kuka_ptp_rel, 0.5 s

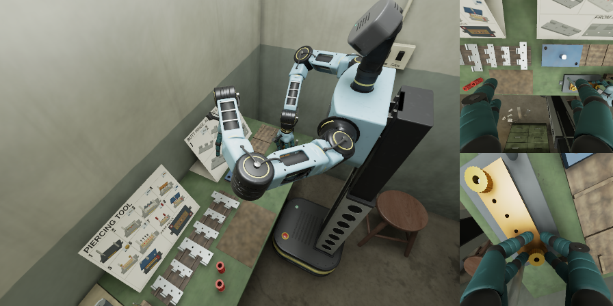R joints 84 29 -127 121 -117 60 -54, 295 -90 72, -1 0 -100, 91 -42 0, 8, tips 19 -12 131, 19 13 131, -19 21 132, -19 -20 131. L joints 112 61 -100 114 -76 94 -37, 424 237 362, 0 0 -100, 0 -100 0, 112, tips 19 66 131, 19 -66 131, -19 -66 131, -19 66 131. Torso joints 791. Base. Camera 84 742 1002, 37 -54 -75, -87 -49 -8

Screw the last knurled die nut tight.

R: PTP_REL {A1 -7.77, A2 7.94, A3 8.11, A4 0.77, A5 -3.33, A6 5.42, A7 55.66}
R: GRIP(0.0)
R: SET_thumb({thumb_x 0.0, thumb_y 21.4, thumb_z -13.6})
R: SET_index({index_x 0.0, index_y -31.0, index_z -21.5})
R: SET_middle({middle_x 0.0, middle_y -42.3, middle_z -24.9})
R: SET_ring({ring_x 0.0, ring_y 42.5, ring_z -23.7})
L: PTP_REL {A1 0.11, A2 0.04, A3 0.08, A4 0.03, A5 0.10, A6 0.12, A7 0.02}
SET_torso({t1 -0.9})
